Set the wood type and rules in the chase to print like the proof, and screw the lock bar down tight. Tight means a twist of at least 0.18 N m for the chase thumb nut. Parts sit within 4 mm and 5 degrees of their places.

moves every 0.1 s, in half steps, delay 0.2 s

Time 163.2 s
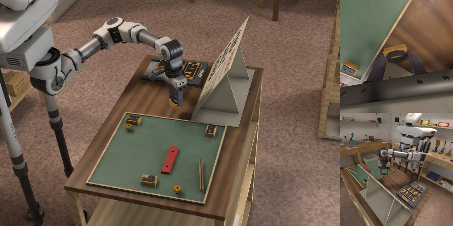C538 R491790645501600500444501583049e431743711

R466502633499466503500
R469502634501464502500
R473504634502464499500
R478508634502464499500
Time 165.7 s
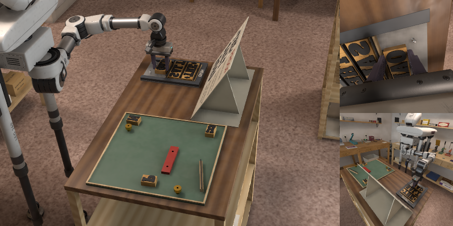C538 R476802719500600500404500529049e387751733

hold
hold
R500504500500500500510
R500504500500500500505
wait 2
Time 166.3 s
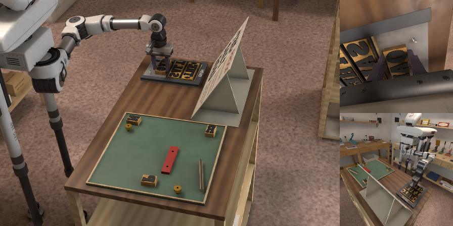C538 R476802720500600500404500529049e387752733

R500500500
hold
hold
hold
hold
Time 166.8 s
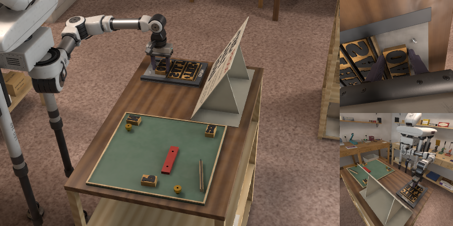C538 R476803720500600500404500529054e387752733

R500490500
R501480497
R504470491500496500500
R507464479500490500508
R515464454500482500500
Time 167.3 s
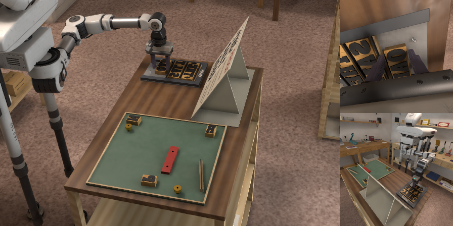C538 R476800719500600500404500529054e387751733

R524470428498472501500
R536482402498462501500e556486483
R542494383500454500500e569490477
R546500374500450500500e579490470
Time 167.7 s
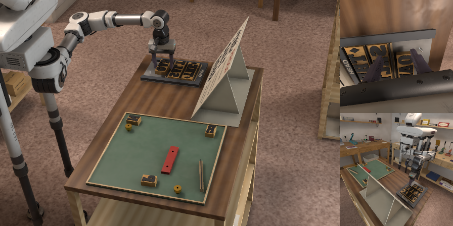C538 R480793707500600500401500512062e393746731

R546500372500450500500
R547500371497448499500
R548500369497448499500
R549498370499448498500
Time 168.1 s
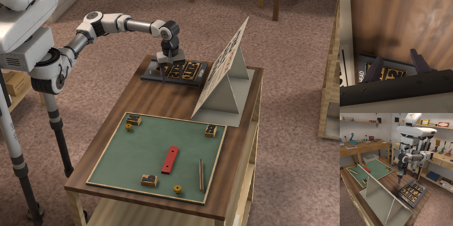C538 R490793681500600501403500476062e410744725

R549500370500448500500
R550500372498448501500
R553500373497448499500
R554500375499448498500
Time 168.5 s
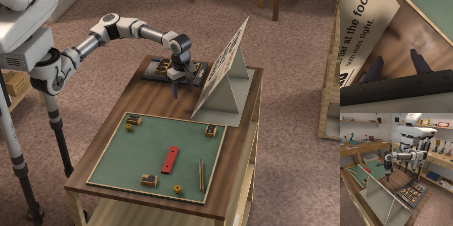C538 R501793653499600500419500441062e429740711

R554500375499450498500
R557502382499452498500
R560504392497454499500
R555504414497462499500
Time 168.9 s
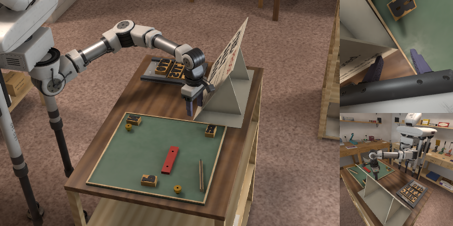C538 R513793626500600500447500415062e446738691

R547506443499472498500
R533504472499484498500
R519502493499492498500
hold
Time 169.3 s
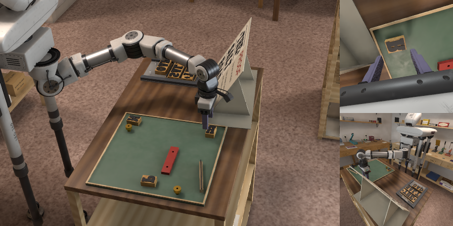C538 R523793610500600501471500404062e455739670

hold
R501500502
hold
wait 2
R502506499
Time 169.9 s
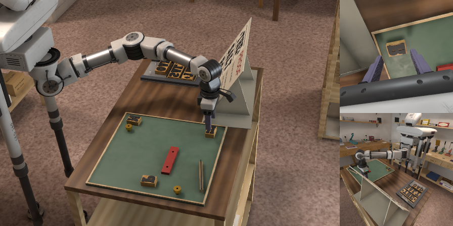C538 R525794610500600500473500404062e456739668

R502512499498502501500
R502518499
R500524500500502500500
R500528500
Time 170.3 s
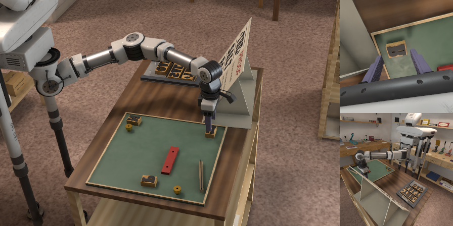C538 R525795610500600499472499404062e456740668

R502526499500502500500
R502520499
R500514500
R500508500
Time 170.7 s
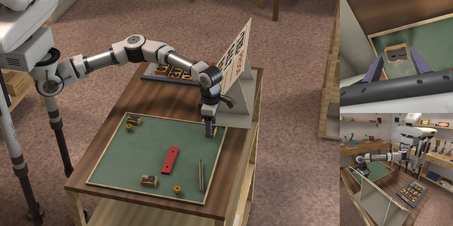C538 R525801610500600500471500404062e457743668

hold
R500500500
R500500500500500500478
hold
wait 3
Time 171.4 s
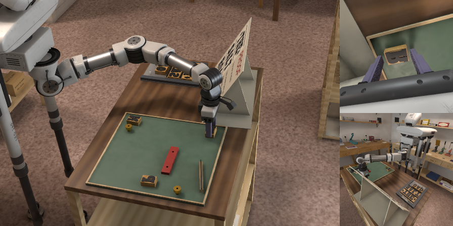C538 R525802609500600500471500404062e457744668

hold
hold
hold
R500490500
R500478500
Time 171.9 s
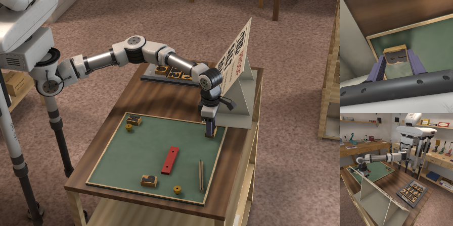C538 R525802609500600500471500404049e457744668

R497466499
R492460497500502500500
R474458493500510500500
R453462495500518500500
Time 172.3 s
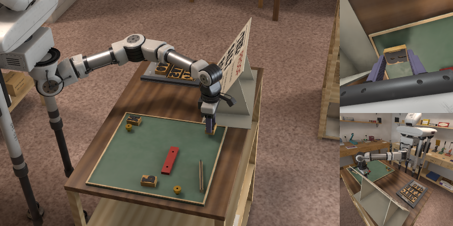C538 R525797609500600500471500404049e456742668

R425476515501530502500
R407488542501540502500e462492590
R403498580500548500500e447500614
R411500609501552502500e430504624
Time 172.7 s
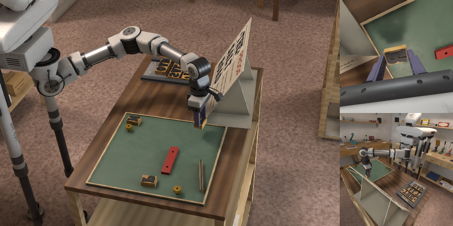C538 R513790611500600500455500411049e453737675

R424502630501554502500
R435502638501554502500
R443502640501556502500
R449500644501556502500
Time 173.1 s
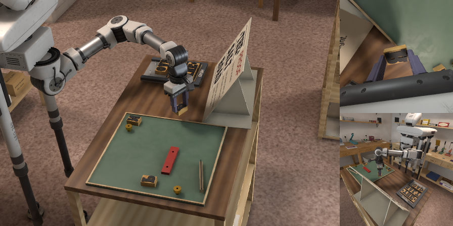C538 R495790634501600500424500434049e439737700

R454502646501554502500
R459504646503554501500
R462506648503556501500
R464508648501554502500
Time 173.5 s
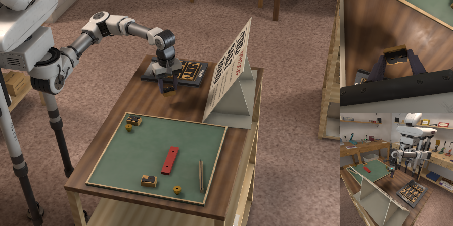C538 R484790665500600499405500470049e418741720

R466512642501552502500
R471514633502548499500
R478514607502540499500
R485512581502530499500
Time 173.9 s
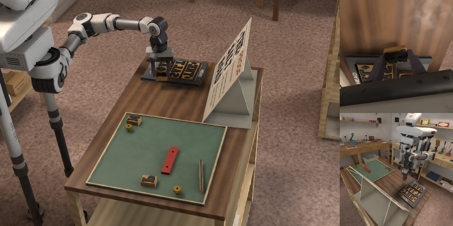C538 R476792695500600499400500509049e397747730

R491510549503518501500
R495508525501508502500
R499504507500504500500
hold
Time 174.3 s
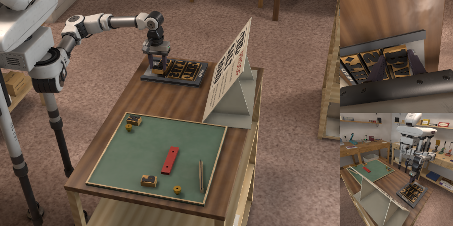C538 R473795710500600500404500528049e388751733

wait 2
R500502500
R500506500
R500510500
R500512500
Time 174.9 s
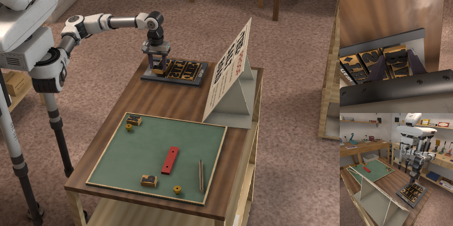C538 R473795711500600500404500529049e387751733

R500510500
R501508502
hold
R502504504
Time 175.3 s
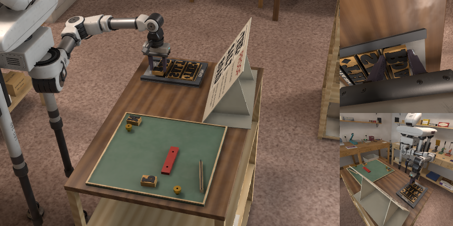C538 R473797711500600500404500529049e387752733

R501506502
R500508500
R500510500
R500514500
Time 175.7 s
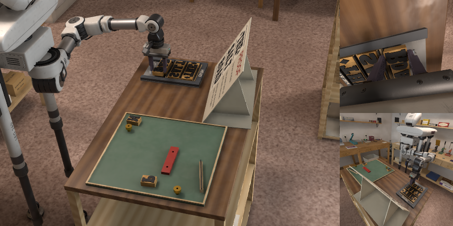C538 R473799711500600500404500529049e387753733

R500514500
R500512500
R500508500
R500506500
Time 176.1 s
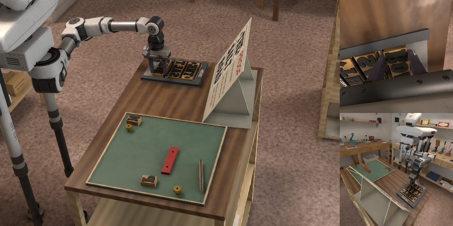C538 R474801711500600500404500529049e387754733

hold
hold
R500502500500498500510
R500502500500498500505
R500502500500500500500
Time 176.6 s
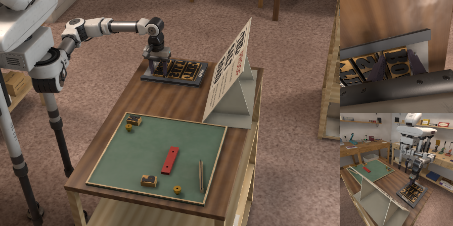C538 R474802711500600500404500529049e387754733

hold
hold
hold
hold
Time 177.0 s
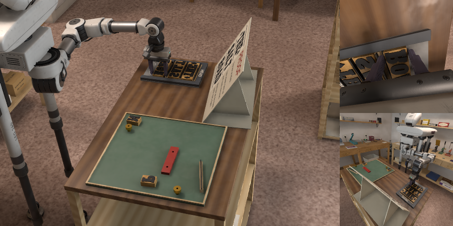C538 R473803711500600500404500529054e387755733

hold
R500490500
R499480498
R504470489
R507464474500500500464
R513464446500498500500
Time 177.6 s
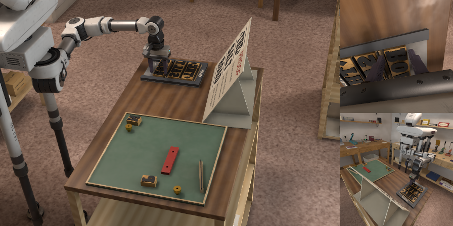C538 R473800711500600500404500529054e387754733

R520472419500496500500
R528484390500494500500
R531494370500492500500e580494473
R535498360500492500500
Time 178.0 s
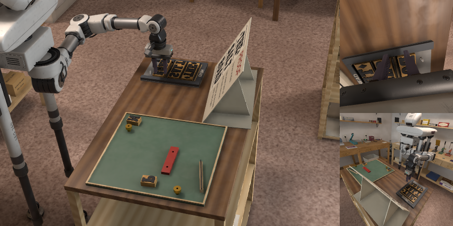C538 R477793697500600500404500527026e393749732

R536500357498494501500
R536500357498494501500
R535500355499492498500
R535500355499492498500
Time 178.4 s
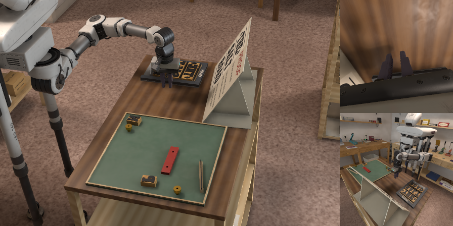C538 R485793667499600500402499521018e412747724

R536500357498494501500
R536500357498494501500
R536500357499494498500
R536500357499492498500
